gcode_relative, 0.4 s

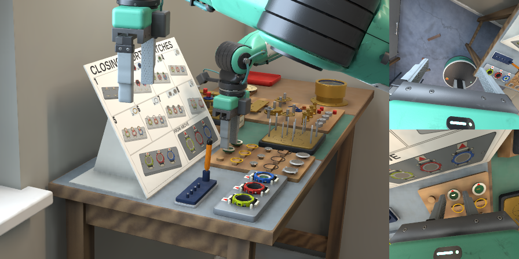R 552 -355 41, 0 0 -100, -30 -95 0, 38. L 629 216 309, 0 0 -100, 0 -100 0, 110. Base. Camera 373 1141 545, 17 -94 -30, -98 -19 4

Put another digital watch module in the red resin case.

T1 G91 G1 X0.3 Y0.2 Z-7.1
